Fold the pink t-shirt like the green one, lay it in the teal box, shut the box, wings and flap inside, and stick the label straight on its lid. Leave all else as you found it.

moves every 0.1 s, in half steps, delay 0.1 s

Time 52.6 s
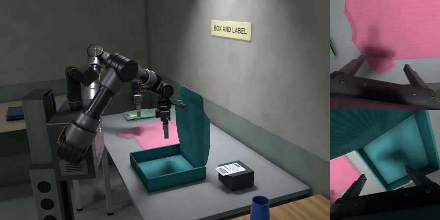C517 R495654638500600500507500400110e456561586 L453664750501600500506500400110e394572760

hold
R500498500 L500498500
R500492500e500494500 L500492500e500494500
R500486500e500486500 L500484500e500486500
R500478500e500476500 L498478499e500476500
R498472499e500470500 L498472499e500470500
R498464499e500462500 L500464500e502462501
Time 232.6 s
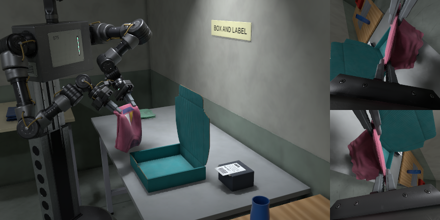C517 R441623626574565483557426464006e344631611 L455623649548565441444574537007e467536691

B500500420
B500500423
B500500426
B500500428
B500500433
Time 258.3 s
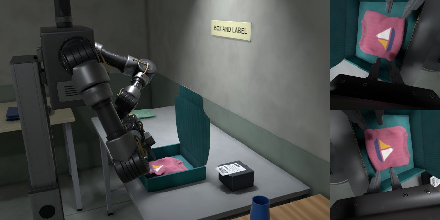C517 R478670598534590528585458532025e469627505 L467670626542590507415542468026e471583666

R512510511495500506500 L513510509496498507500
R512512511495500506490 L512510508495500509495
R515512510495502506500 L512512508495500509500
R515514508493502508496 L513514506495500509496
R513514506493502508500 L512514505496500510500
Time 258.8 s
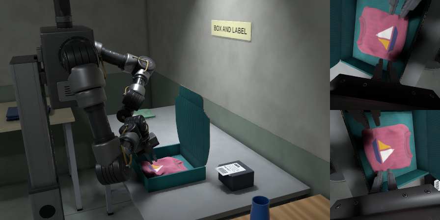C517 R481673600529593524587464534007e453633510 L470673628536593505413536466008e470580674

R507518504495500509500 L509516502496500510500
R506520502496500507500 L506518502496500507500
R504522501495502506500 L504522501498500506500
R503524500496502505500 L503524503498500506500
R504524501496500505493 L503526500499500507492
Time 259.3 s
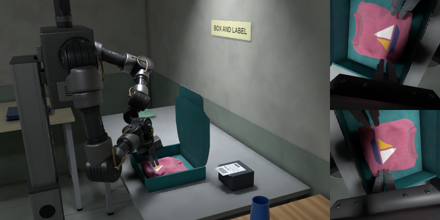C517 R483678601523595520589471535007e443636518 L472677629530595503411529465008e468581680

R503526500496500505500 L503526500499500507500
R503524500496500505500 L501524498499500507500
R498522499498500506500 L497522500498500506500
R494518498498500506500 L493518499498500506500
R486516495498500506500 L487514497498500506500e498504499
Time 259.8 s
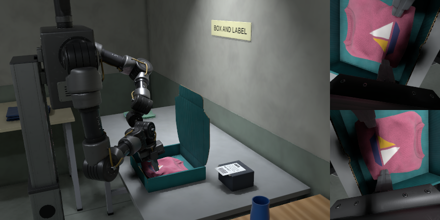C517 R484684601518597517591477535000e439637522 L473684629524597502409523465000e466584681

R481512494 L483512493
R480512493499500504500 L481512491499500504500
R481512491 L478512492499500504500
R483514493497500503500 L483514493
R487514494499500502500 L486516495499500502500
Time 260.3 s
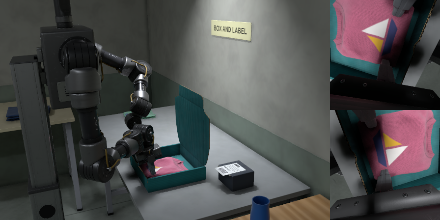C517 R480687599515598516591481535000e436637522 L469687628520598501408519465000e465586681

R490514496 L490516496499500502500
R491516498 L491514498e486518507
R493516496499500502500 L493516496499500502500e482524508
R494514498 L494514498e482522508
R497510500 L500510500e489514506
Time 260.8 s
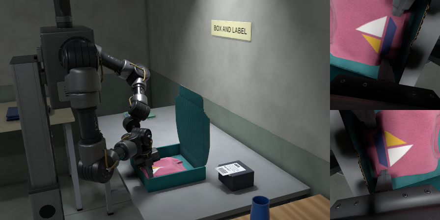C517 R477691598514598514592482536000e435637520 L466691627519598500408518465000e462591681

R503506503 L503504503
R509502502 L507502504
R510500504 L510500504
R509502502 L510502504
R507500504 L507500504
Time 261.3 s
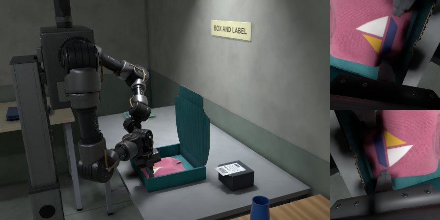C517 R478692599513598514592482536000e435637521 L467692627519598500408518465000e460592682

R506486502 L504488501
R503472500 L502472501
R500464500 L500464500
R498464499 L499462502
R501460496504500493500 L497460503502500491500
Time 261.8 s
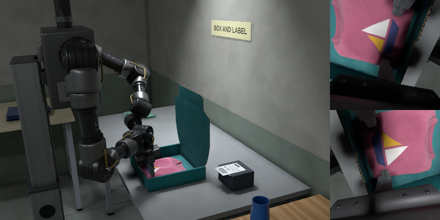C517 R479687599513598514592482536000e435637522 L468687628519598499408518465000e462590683

R502456491510500485500 L496456507503502481500
R502456489514498481500 L492458509504502477500
R501454487514498481500 L494456510503502476500e508486491
R501454490513498479500 L493456508503502476500
R501458490513498482500 L495458509503502479500e522484466
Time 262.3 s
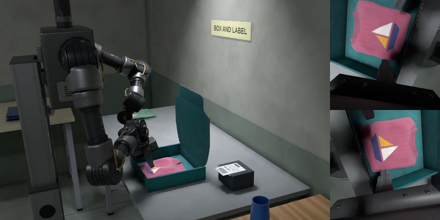C517 R479677597525594522588468534000e445635510 L466677629533594501411531466000e463586684

R501476490 L496474505502502486500e518490468
R498492496503500497500
L499500502
hold
R499500502
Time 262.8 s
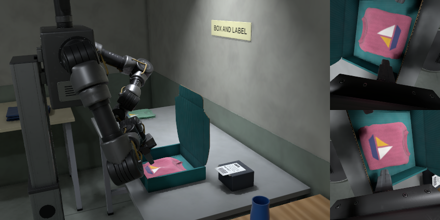C517 R479672595533590527585459533000e464628503 L466672630543591501415541468000e466584679

hold
R503500500 L503500500
R510502506 L510502501
R518504513499500502500 L520506504500498503500
R522508517497500503500 L527508505
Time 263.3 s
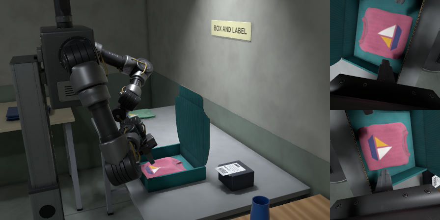C517 R480672596533590527585459533000e462629503 L466672630542591501415540468000e466584680

R524512518497502503500 L530510505499500504500
R527514518497502503500 L530514505499500504500
R528516517496500502500 L531516504500500506500
R527518515495500503500 L531518504500500506500
R525520514496502505500 L529520504500498506500
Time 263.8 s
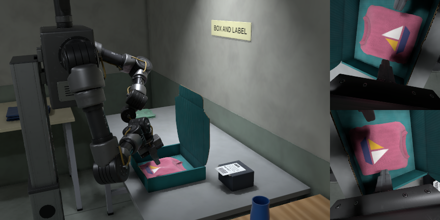C517 R487675600530592524587463534000e450634511 L475675632538592502413537467000e465582685

R521522516496502505500 L527522505500498506500
R518524516496500505500 L524524503500500506500
R519526514496500505500 L523528501499500507500e502500494
R518532513496500505500 L521530500499498507500
R515532510496502505500 L517532502501498508500
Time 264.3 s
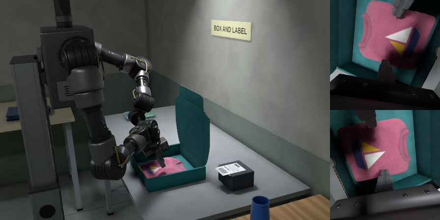C517 R492682604526594521588468534000e446636521 L481682633533594503412532466000e465582685

R512532508495502506500 L513532501501500508500
R506532505 L508532499499500507500
R505530504499500504500 L504530501499500504500
R502526501499500504500 L502528501499500504500
R501524498 L502524501
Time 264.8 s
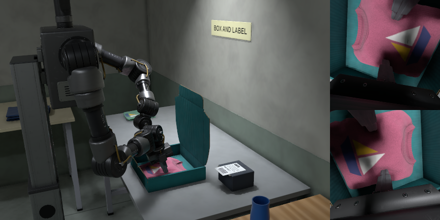C517 R494690606522596518590473535000e446636527 L484690633528596503410527466000e464585683

R504514501 L504514501
R509506502 L506506502
R509500505 L509500505
R510500504 L509500505
R510500504 L510500504
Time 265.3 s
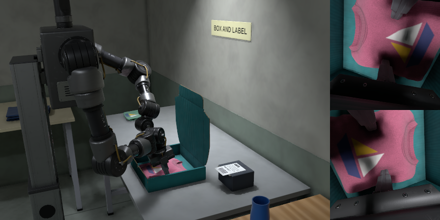C517 R496692606521596518590474535000e446636529 L485692633527596503410526466000e464587682

R510500504 L510500504
R510500504 L510500504
R510500504 L510500504
R509500502 L510502504
R507500504 L510500504
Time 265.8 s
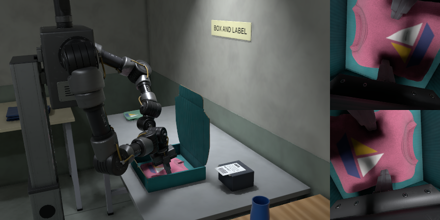C517 R498692607521596518590474535000e447636530 L487692634527596503410526466000e464586682

R506500502 L506500502
hold
hold
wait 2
R500486500 L500486500e507486501
R500472500 L500472500e510478504
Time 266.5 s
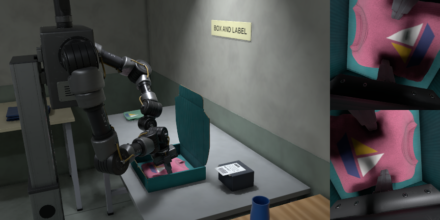C517 R499692607521596518590474535000e448636531 L488692635527596503410526466000e464586682

R500464500 L502462501e512472508
R498462499500500500510 L499462502500500500510
R497460492503498497507 L493460505498500496507
R495460485507498495509 L485460508498502490509
R494460476509498492500 L481460513498502487500
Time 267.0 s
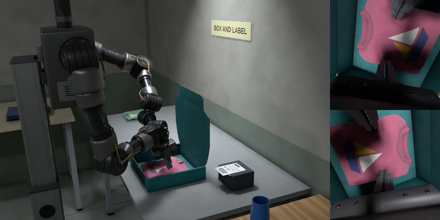C517 R499684607522596519590473535009e446636531 L488684635528596502410527466010e466580685

R493458478511498491506 L479458511496502486508
R493460478509498492500 L481458513496502486500
R494460476509498492504 L482460511498504487512
R494460479509498492500 L481460513498504487500e491480529
R493460478509496492504 L481460513498502487509e491480529
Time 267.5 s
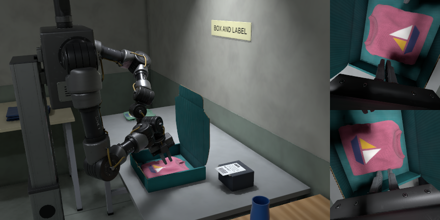C517 R497673601528592527587464534016e439637524 L483673638538592499413536467011e463576694

R493460478509496492500 L479460511498502487500e488484532
R494462479509498492500 L482462511498502487500e485488532
R498474487507500495500 L488474508e492492522
L496490505498502496500e495492512
Le499496502
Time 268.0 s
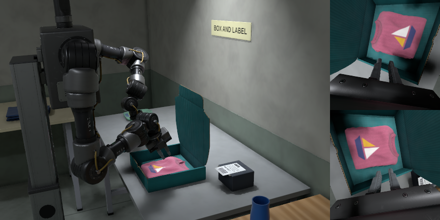C517 R496665597532588534584457533020e428637522 L479664641547588497416543467020e460572701

L501502498500500500500
hold
hold
R497500500
L499500502
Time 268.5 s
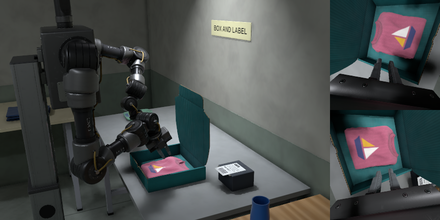C517 R496664596532588535584456532020e428637522 L479664641548588496416544468020e460571701

hold
R508500499497500500497 L506500505500500503497
R521500500494502500500 L518500510502498507500
R534502501492502503500 L527502518503498508494
R541506502488504505496 L533506521504498511500
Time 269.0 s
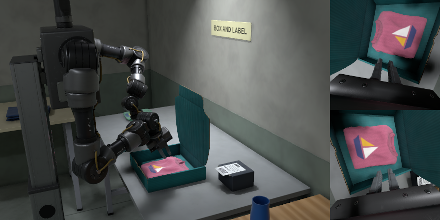C517 R497664596532589533584457533017e430637522 L480664642546589497416543467017e461570701

R541508504486504507492 L533508523504496511496
R543510503485504505500 L531510522505496512500
R541512502485504505500 L533512521505496512500
R540516500485506505500 L531516519504496514500
R538518502485506505491 L530518518504496514492
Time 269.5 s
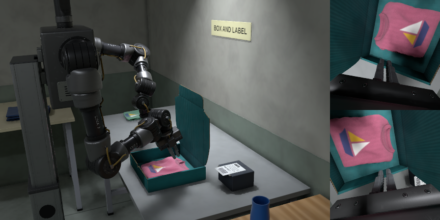C517 R507666597529593523587464534008e441636530 L487666647538592501413536467008e463567700

R536520505485504505500 L528520519505496515500
R533524505488504505500 L527524518504498511500
R531530504 L525530514
R527536505 L521538513502500501500e501518490
R523542504 L519542511e501522487
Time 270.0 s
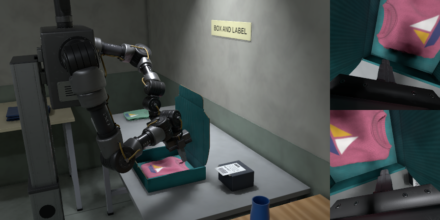C517 R516672598526596510590472534000e453634534 L495671651528596505410528465000e464568697

R520544504 L516546509e498528487
R514544502 L512546505e494532489
R509544502 L507542504e491534492
R506542502 L504540501e484540497
R503538503 L504538501e481544497
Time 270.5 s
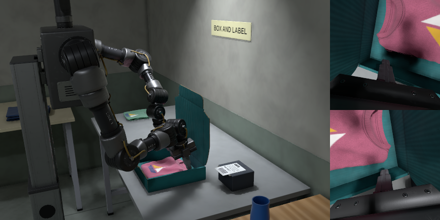C517 R521683599526596510590473534000e457633534 L499683653527596505410527466000e464575694

R502536501 L503538503e486534495
R500536500 L502536501
R500534500 L500532500
R501526498 L500522500
L500512500
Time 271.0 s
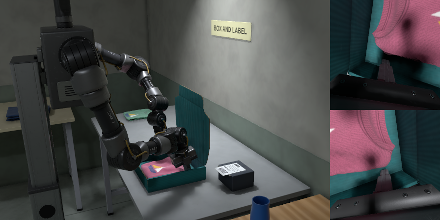C517 R522692599526596510590472534000e459633534 L500692654528596505410528466000e461583692

L500502500
hold
hold
R499500504 L501500496
R496500507 L504500493
R495500512 L504500490
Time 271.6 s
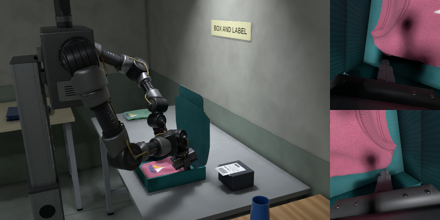C517 R522694599526596510590472534000e459633534 L500694654528596505410528466000e460584692

R495500512 L504500490
R496500510 L502500489
R496500510 L504500490
R496500510 L504500490
R495498512 L504500490
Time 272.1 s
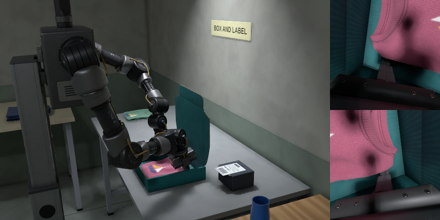C517 R521695602526596510590472534000e460632535 L501694651528596505410528466000e461585689

R495498512 L504500490
R495498509 L502498491
R498490499 L497488500
R499480489 L493478508
R499470486 L492468509
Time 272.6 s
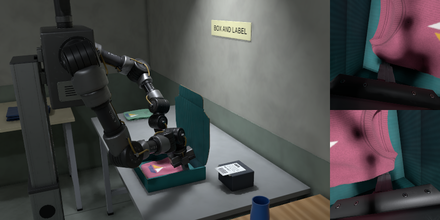C517 R520694604526596510590472534000e460632536 L501694649528596505410528466000e462585688

R496464489 L492462506e505472518
R495458493 L492458503e507468517
R494456495 L492456501e507468517
R492454493 L490454499
R492452493500500500510 L489452501500500500510
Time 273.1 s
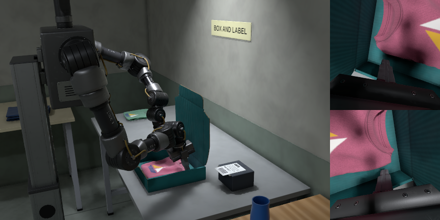C517 R519685601526596510590472534000e457633534 L499684650528596505410528466000e463578693

R491452492505498497507 L487454502497502495507
R489454491512496495510 L487454502495504490508
R488456487517494496500 L483456504493504486500
R488454487518494495503 L482454505492504485505
R486458485518494495500 L479458508493504486500e473478546
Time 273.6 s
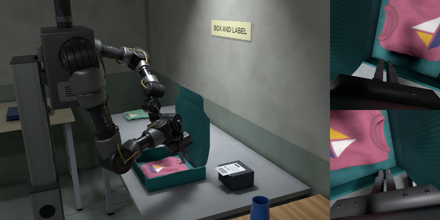C517 R517674600527595516588468534008e449635534 L496674651532595502411531466009e460572701

R486462485515494495500 L481462510493504486500e474476541
R491476489 L488476505e481488528
Re486500498 Le489498512
Re501502487
R503502497500500500504 L501502498500500500504
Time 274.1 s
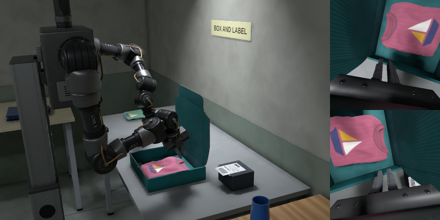C517 R514665597530591529586461534013e437636539 L492665653542591497414538467013e455568709

R497492495504500498500 L496492502498502496500
R491476492510498498500e459496523 L486480507497502492500
R488476492510498498500e458496527 L485476508497502492500
R491486495e481498510
R498498499501500498500e504502490
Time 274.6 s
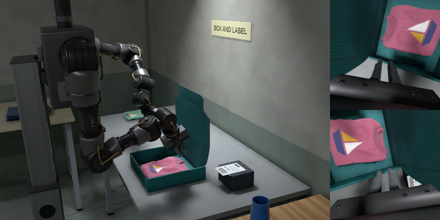C517 R514663595530590533585459533017e430636542 L491663653544589495415541467017e452567713

R504500498e513502485
Re516502488
hold
R497498500498500499503e518502492 L496498502500500500503
R494492498501498498500e504500501 L492492503498502496500
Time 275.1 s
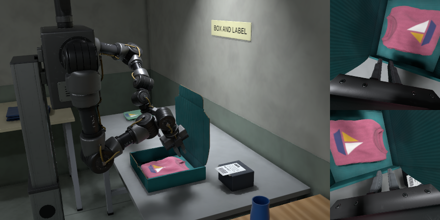C517 R513662595530589534585458533017e432636541 L490662653545589495415541467017e451567713

R492482491507498498500e481498518 L488484505498502493500
R492484491507498498500e475498523 L488484505497502495500
hold
R498498499
hold
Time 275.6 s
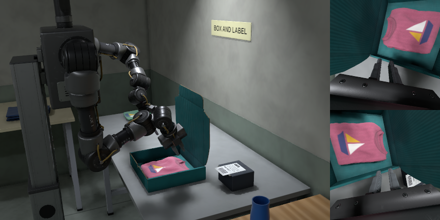C517 R511659593531587538584456533020e429635543 L488659654548587493416544468020e448566717

hold
hold
hold
hold
hold
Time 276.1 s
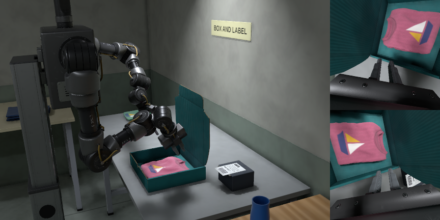C517 R512659593531587538584456533020e430636543 L488659654548587493416543468020e448567717

R509482502499502492500 L500494506497500500500
R514462505499504480503 L499488513494502500503
R516452506501504474500 L498484517492502501500
R513454506502502473500 L497484516492502501500
R513454509507500474500 L497484519492502501500
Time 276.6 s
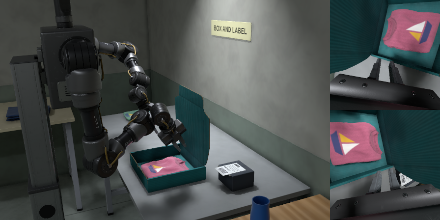C517 R514653594541584536579447531021e438637530 L488657656548587489416542467023e444565721

R513456506508498473500 L498482520490502502500
R511454509512498474500 L498482520489502501500
R510456506514496475503e449508495 L497482519489502501503
R509460505518494479500e404516512 L498484517489502501500
R503468503517492483500e423508494 L498482517492502501500
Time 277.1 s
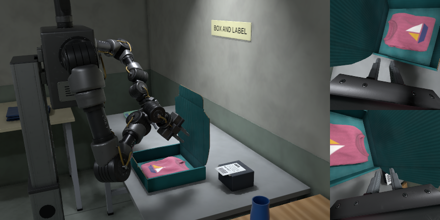C517 R517644596557571541566430528026e448635516 L487654660547587482415539465026e436562727

R504470501519490485500 L498484517492502501500
R507472501522488487500 L502482515490502502500
R507472501525484490503 L505484518487502502503
R504470501528482492500 L504482520487502502500
R501468498530480497500 L502482523487504502500e471482517
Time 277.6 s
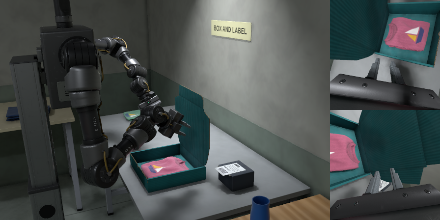C517 R519634597562553558553417519029e442634506 L488649665545585473414534463029e429558732

R501468498528478501500 L500480521489504501500e476478516
R504468495527478505503 L503480521486502501503
R507468492526478510500 L504482520486502501500
R505470491526478512500 L507482519486502501500
R505470491527478515500 L505482518487502502500
